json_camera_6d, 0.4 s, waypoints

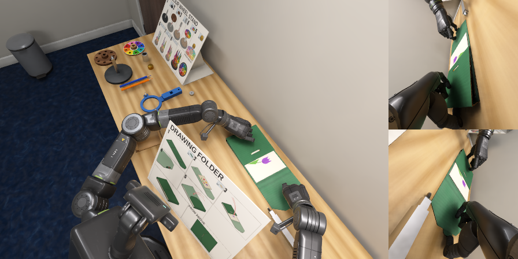R 379 270 870, 48 42 77, -27 -77 58, 29, tips 17 16 107, 16 77 107, 6 43 74, -10 40 66, -21 39 60. L 224 29 1027, 48 23 85, -74 -41 53, 30, tips 16 -16 107, 16 -78 108, 6 -44 75, -10 -40 66, -21 -39 60. Base. Camera 885, -2 -55 -84
{"right": {"position": [0.379, 0.270, 0.870], "rotation": [-0.838, 0.483, 0.254, -0.268, -0.769, 0.580], "gripper": 0.029, "thumb": [0.017, 0.016, 0.107], "index": [0.016, 0.077, 0.107], "middle": [0.006, 0.043, 0.074], "ring": [-0.010, 0.040, 0.066], "little": [-0.021, 0.039, 0.060]}, "left": {"position": [0.224, 0.029, 1.027], "rotation": [-0.468, 0.883, 0.022, -0.743, -0.407, 0.532], "gripper": 0.030, "thumb": [0.016, -0.016, 0.107], "index": [0.016, -0.078, 0.108], "middle": [0.006, -0.044, 0.075], "ring": [-0.010, -0.040, 0.066], "little": [-0.021, -0.039, 0.060]}, "base": [0.000, 0.000, 0.000]}

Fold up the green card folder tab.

{"right": {"position": [0.377, 0.268, 0.876], "rotation": [-0.840, 0.481, 0.250, -0.263, -0.765, 0.588], "gripper": 0.026, "thumb": [0.017, 0.019, 0.104], "index": [0.016, 0.079, 0.109], "middle": [0.006, 0.043, 0.074], "ring": [-0.010, 0.040, 0.067], "little": [-0.021, 0.039, 0.059]}, "left": {"position": [0.225, 0.033, 1.034], "rotation": [-0.473, 0.881, 0.017, -0.750, -0.412, 0.517], "gripper": 0.030, "thumb": [0.015, -0.017, 0.107], "index": [0.016, -0.078, 0.110], "middle": [0.006, -0.044, 0.074], "ring": [-0.010, -0.041, 0.066], "little": [-0.021, -0.039, 0.060]}, "base": [0.000, 0.000, -0.001]}
